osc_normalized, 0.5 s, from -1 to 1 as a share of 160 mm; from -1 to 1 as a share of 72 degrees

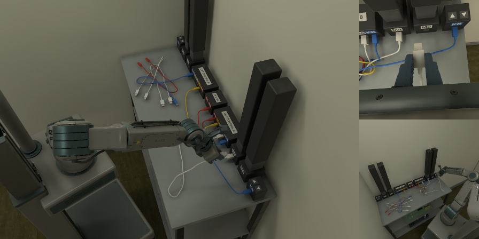R 482 -376 187, 51 -16 -84, -32 -95 -1, 17. Base. Camera -1 -788 1168, 37 50 -78, 81 -59 0

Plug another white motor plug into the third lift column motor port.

[0.159, -0.170, -0.730, 0.000, 0.000, 0.000, 0.99, 0.000, 0.000, 0.000]
